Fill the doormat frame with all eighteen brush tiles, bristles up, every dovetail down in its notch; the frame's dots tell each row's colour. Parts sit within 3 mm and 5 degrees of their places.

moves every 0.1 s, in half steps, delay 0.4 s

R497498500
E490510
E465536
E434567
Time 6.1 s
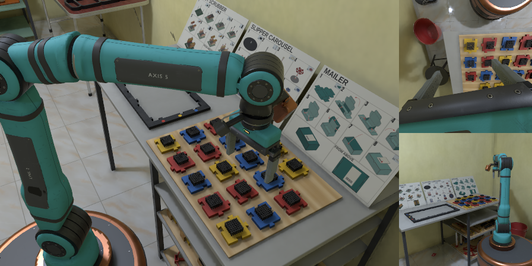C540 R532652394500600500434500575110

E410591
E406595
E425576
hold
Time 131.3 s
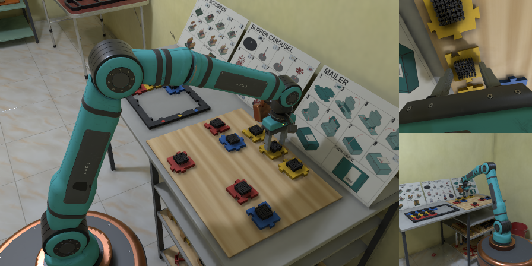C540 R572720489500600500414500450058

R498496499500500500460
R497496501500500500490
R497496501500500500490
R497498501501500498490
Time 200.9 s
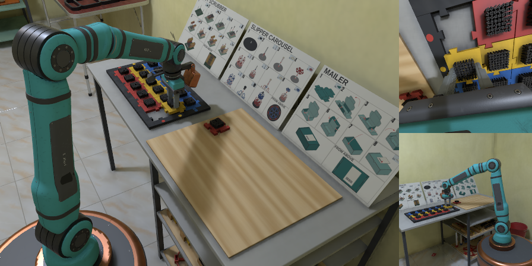C540 R478718550500600500448500586041

hold
R498500499500502500500
R498502499
R498506499
R498508499
R499510497
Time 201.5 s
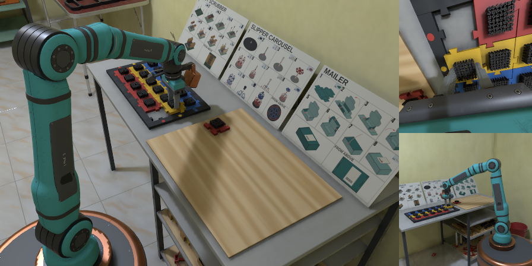C540 R478718550500600500448500586041

R499512497
R499512497
R501512498
R501508498
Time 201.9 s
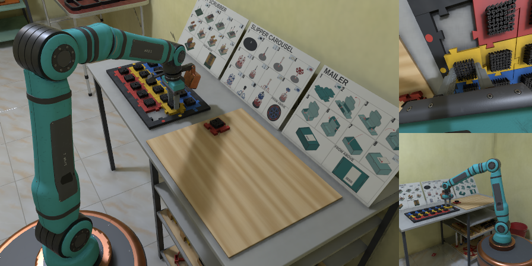C540 R478719550500600500449500586041

hold
hold
R499498497
hold
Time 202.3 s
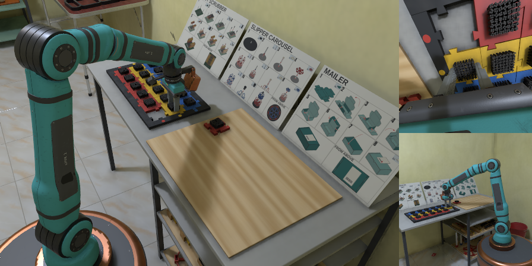C540 R478722550500600500449500586041

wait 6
R499498497500500500517
hold
hold
hold
R500496500
R500484500
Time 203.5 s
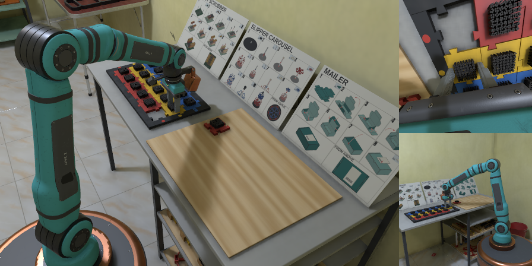C540 R478722550500600500449500586058

R501466498
R518448485
R545440466
R578448446500498500500
R603462431500496500500
R618478423
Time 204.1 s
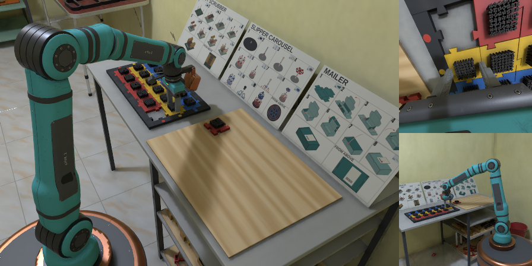C540 R478720550500600500449500586058

R620490421500496500500
R614496424498494499500
R604500430
R588504439499494497500
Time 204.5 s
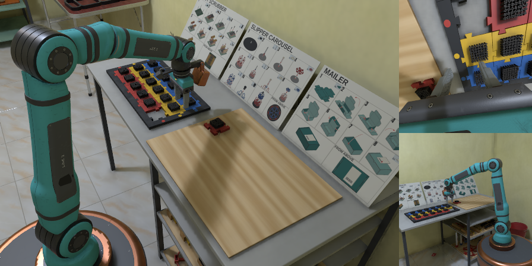C540 R489712543500600500448500586058

R576506449
R559510460499496497500
R543514471
R524512482500498500500
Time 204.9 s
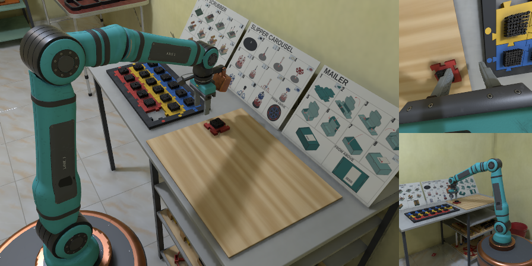C540 R509710530499600500446499584058

R511506491
hold
hold
hold
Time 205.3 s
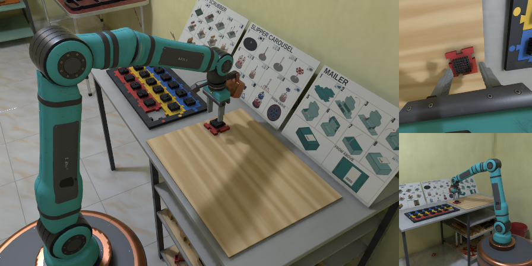C540 R520712523500600500444500583058

hold
hold
R497498501
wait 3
R498516499
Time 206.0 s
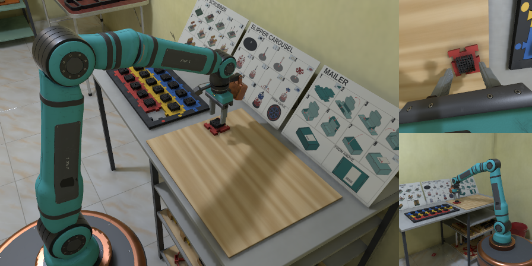C540 R522713522500600500444500583058

R498534499
R497542501
R497536501
R498520499
hold
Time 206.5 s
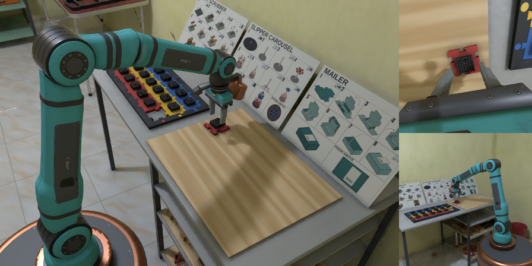C540 R522714522500600500444500583058

hold
R498498499500500500460
R498498499500500500460
R498498499500500500460
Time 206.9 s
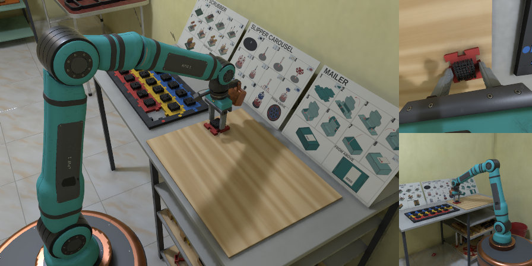C540 R521721522500600500444500583058

R498498499498500499490
R498498499498500499490
R498498499500500500490
hold
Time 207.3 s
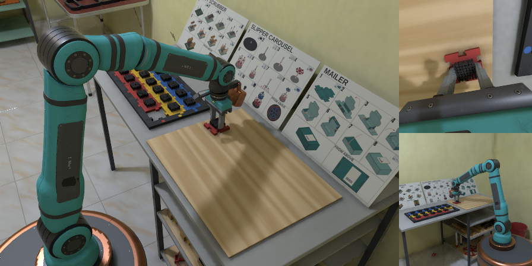C540 R521721522500600500444500583041

hold
hold
hold
hold
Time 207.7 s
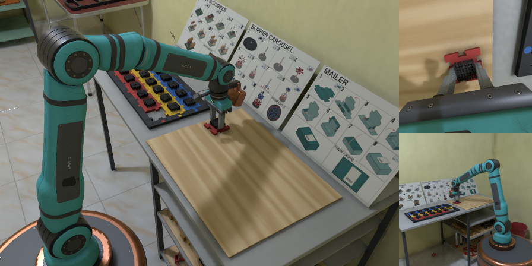C540 R521721522500600500444500583041

R497476501498498499500
R492454502498494499500
R464436510500474500500
R430432520500450500500
R396446532500424500500
R370462540500406500500
